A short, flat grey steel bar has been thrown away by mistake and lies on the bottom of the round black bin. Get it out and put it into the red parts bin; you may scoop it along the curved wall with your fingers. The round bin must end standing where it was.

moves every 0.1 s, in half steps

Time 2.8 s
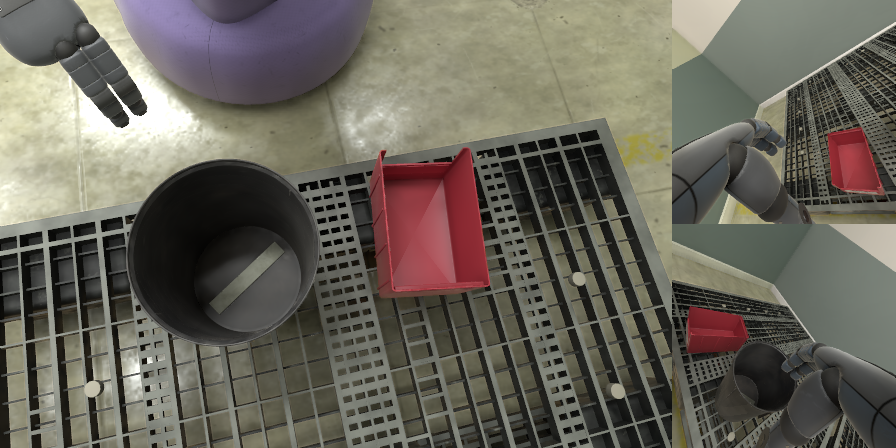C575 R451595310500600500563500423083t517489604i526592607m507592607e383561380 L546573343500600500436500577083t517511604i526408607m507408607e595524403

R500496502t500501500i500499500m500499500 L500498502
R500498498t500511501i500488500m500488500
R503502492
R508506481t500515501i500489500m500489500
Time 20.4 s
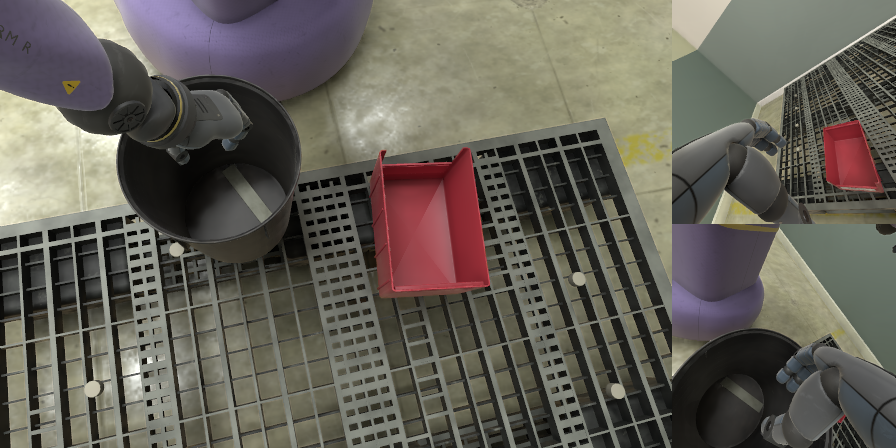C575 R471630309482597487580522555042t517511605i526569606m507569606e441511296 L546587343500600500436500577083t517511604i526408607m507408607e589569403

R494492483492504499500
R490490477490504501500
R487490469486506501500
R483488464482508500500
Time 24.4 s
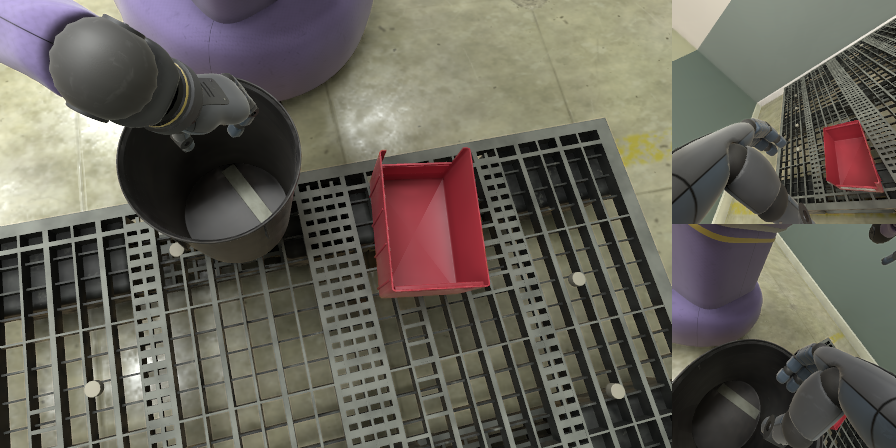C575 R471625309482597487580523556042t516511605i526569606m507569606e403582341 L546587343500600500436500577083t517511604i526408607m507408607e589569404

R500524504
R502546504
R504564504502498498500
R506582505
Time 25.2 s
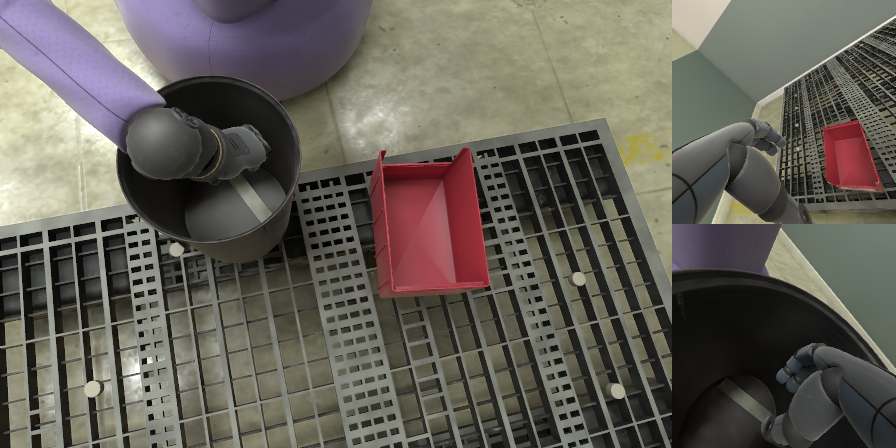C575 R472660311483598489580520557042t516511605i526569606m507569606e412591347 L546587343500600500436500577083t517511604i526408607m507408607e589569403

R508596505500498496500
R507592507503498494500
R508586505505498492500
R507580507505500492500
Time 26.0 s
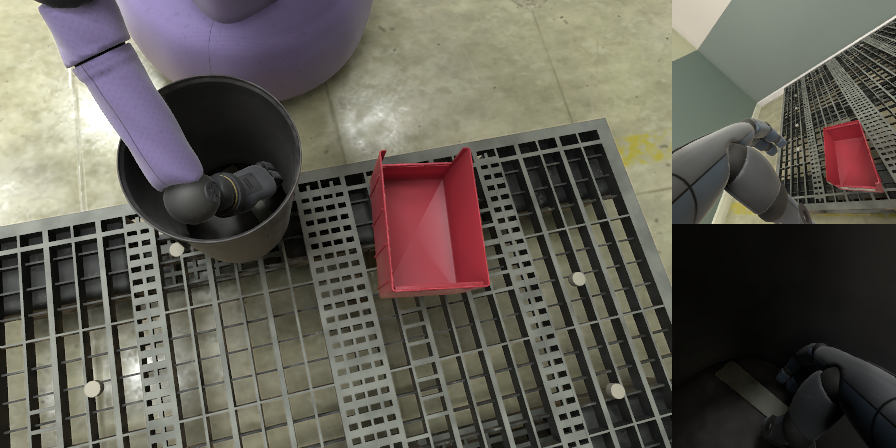C575 R475695312494600496581507558042t516511605i526569606m507569606e436598343 L546587343500600500436500577083t517511604i526408607m507408607e589569403

R502528502503500494500
R502518502502500496500
R502510502
R498510504500500500500m500501501
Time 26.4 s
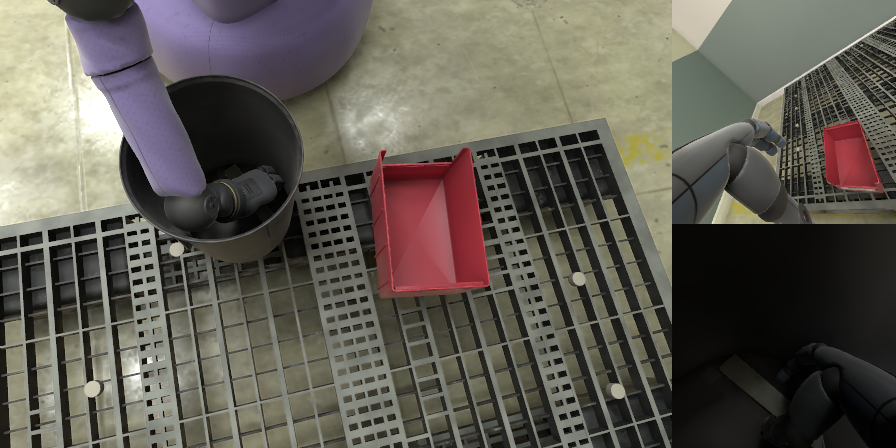C575 R476698312498600499581502558041t517511605i526568606m507568606e446596339 L546587344500600500436500577083t517511604i526408607m507408607e589569403

R498510504m500502501
R498510504i500502501
hold
Rm500502502
Ri500502502
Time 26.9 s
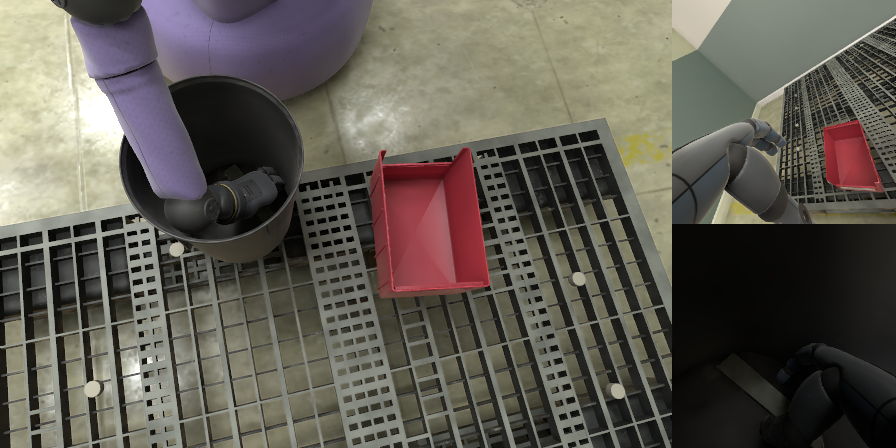C575 R476698312499600499581501558041t518511605i526568606m507568606e448596337 L546587344500600500436500577083t517511604i526408607m507408607e589569404

Rt498500501i500503502m500503502
Rt498505500i500497501m500497501
R493504507i500496501m500496501
R493498507498500502500t498505500
R493496505t500505500i500495500m500495500
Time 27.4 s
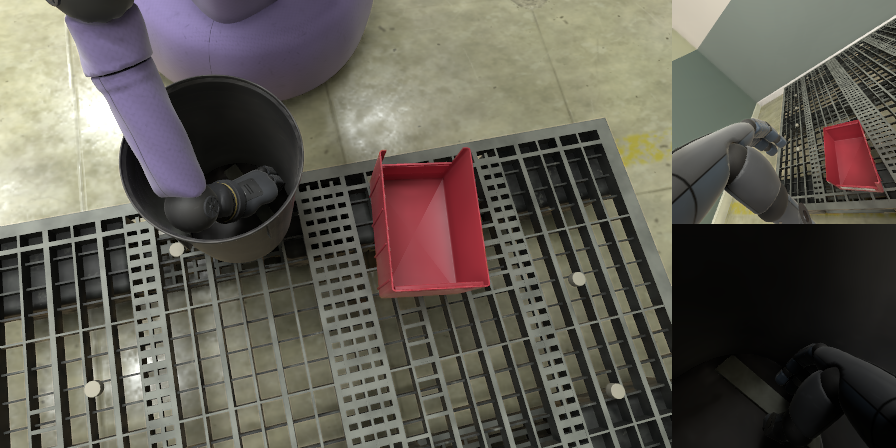C575 R476698312499600499581501558034t516515605i526565607m507565607e445597339 L546588343500600500436500577083t517511604i526408607m507408607e589569403

Rt500504500i500495500m500495500
Rt500504500i500494500m500494500
Rt500501500i500495500m500495500
Rt500499500i500495500m500495500
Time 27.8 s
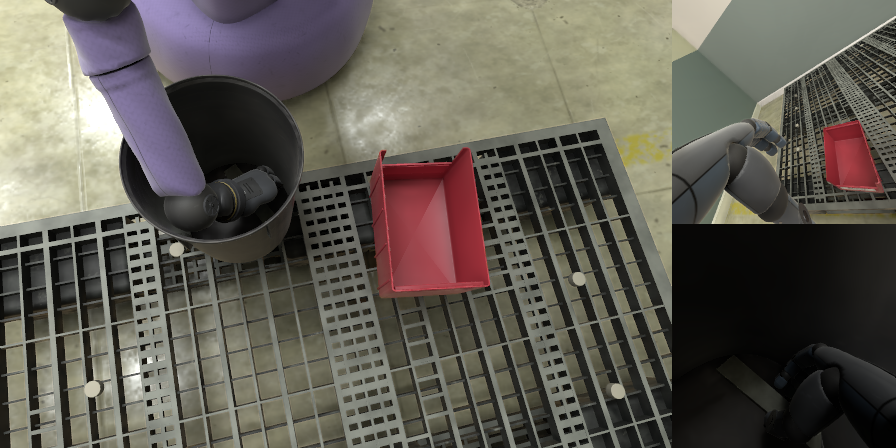C575 R476698313499600499581502558026t517518606i526559607m507559607e445597339 L546587343500600500436500577083t517511604i526408607m507408607e589569403

Ri500494500m500494500
hold
R496496504i500495500m500495500
Ri500494500m500494500
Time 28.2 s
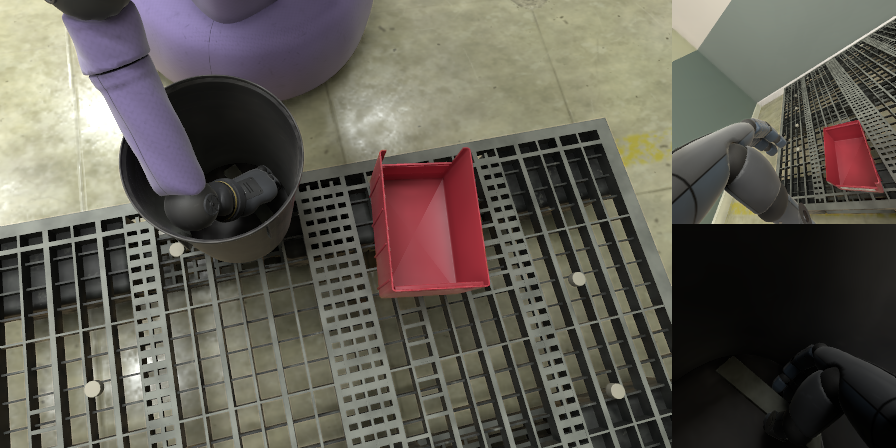C575 R476698313498600499581502558022t516516606i526554607m507554607e444597340 L546587343500600500436500577083t517511604i526408607m507408607e589569403

R494496501i500494500m500494500
Rt501503500i500499500m500499500
Rt501510499i500497498m500499499
Ri500498498m500500499
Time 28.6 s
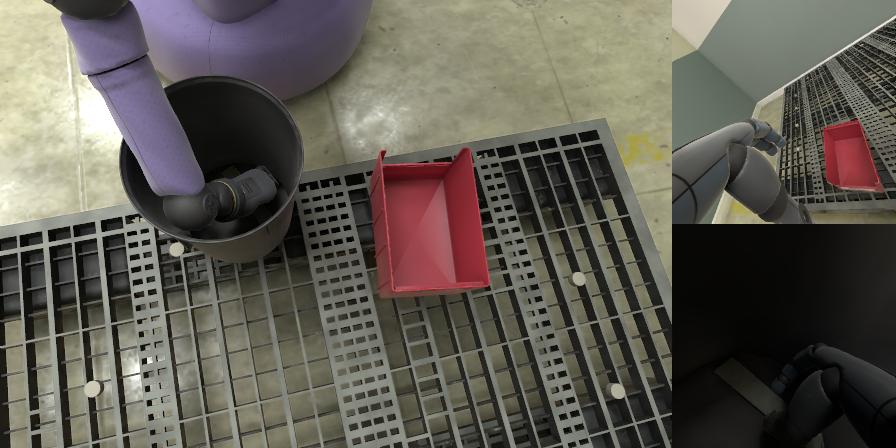C575 R475698313498600498581502558019t517517606i526552607m507552607e444597340 L546587343500600500436500577083t517511604i526408607m507408607e589569403

Rt501511499i500495498m500497499
hold
hold
Rt501508498
R498496504
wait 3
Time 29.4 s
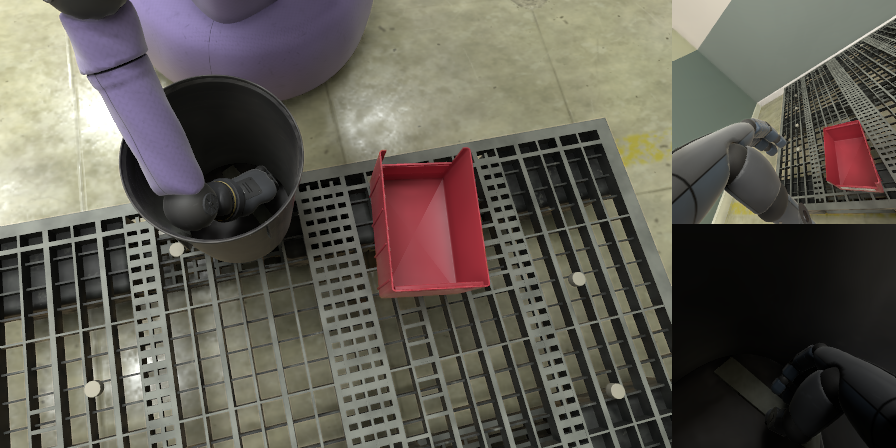C575 R476697313498600498581502558014t517521605i526550607m507550607e444597340 L546587343500600500436500577083t517511604i526408607m507408607e589569403

R498496504t500507499i500495498m500496499
R498496504i500495498m500497499
Rt500506499
Rt500507499i500495498
R498496502t501508499m500499500
Rt501509498i500495498
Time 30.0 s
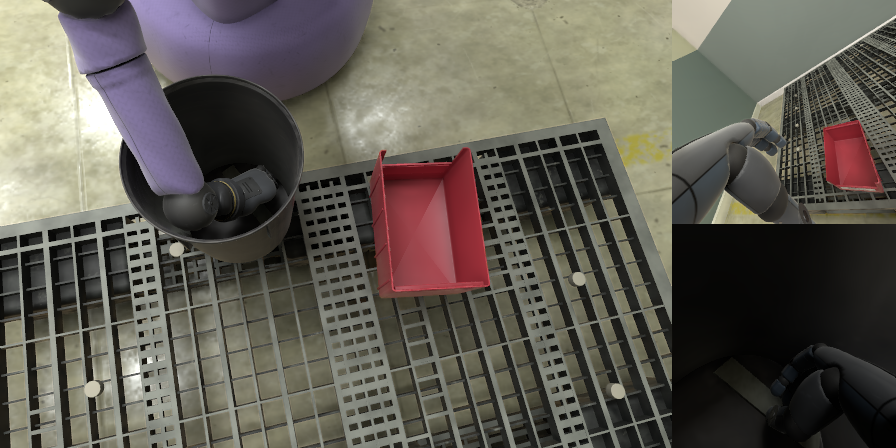C575 R475697312498600498581502558010t517522605i526548606m507548606e443597340 L546587343500600500436500577083t517511604i526408607m507408607e589569403

Rt501510498m500498500
hold
Rt501512497i500493497m500497499
R498496504
R498494504t501514496i500492496
R498492502500500502500
R498486500498500504500t501515495i500491495m500496498
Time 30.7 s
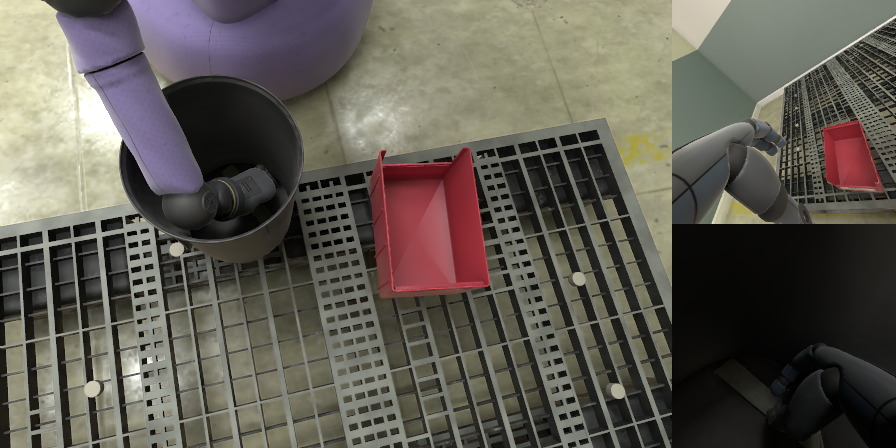C575 R475697313498600499581503558010t517523605i526548606m507548606e442597341 L546587343500600500436500577083t517511604i526408607m507408607e589569403

R498480500495500506500t501516495i500490495m500495498
R496468500493500509500t501517495i500489495
R494452497491500513500
R492434497489500513500t502519494i500488494m500494497
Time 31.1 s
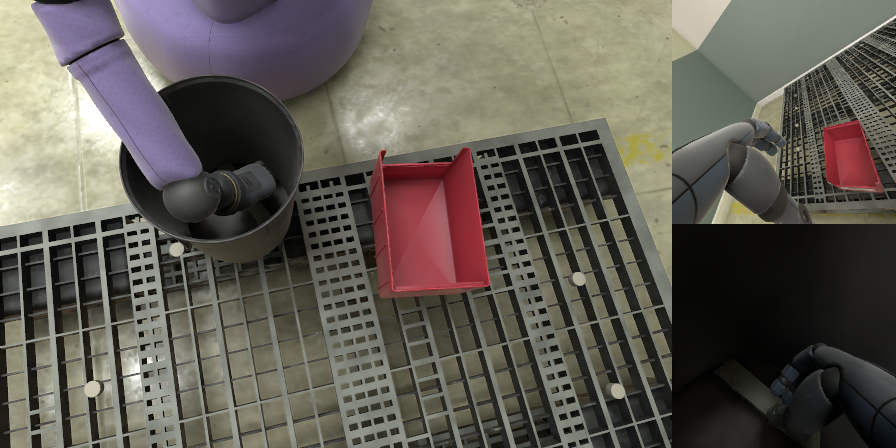C575 R474690312491599494580511558009t517523605i526548606m507548606e432597345 L546587343500600500436500577083t517511604i526408607m507408607e589569403

R490418497489502513500
R490406495491502511500t502520493i500486493m500493497
R492400495493500509500t502521492i500486492m500493496
R492396495493500507500
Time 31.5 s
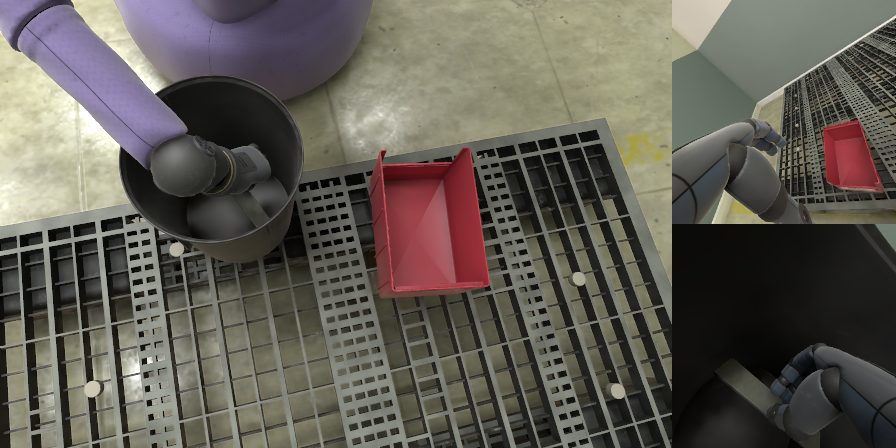C575 R472671311482598487579522557009t517524605i526548606m507548606e418593347 L546587343500600500436500577083t517511604i526408607m507408607e589569403

R492396495495502508500t502523491i500485491m500492496e462478494
R492396495497502506500e469480491
R492396495498500504500t502525491i500484491m500491496
R492396495498500504500
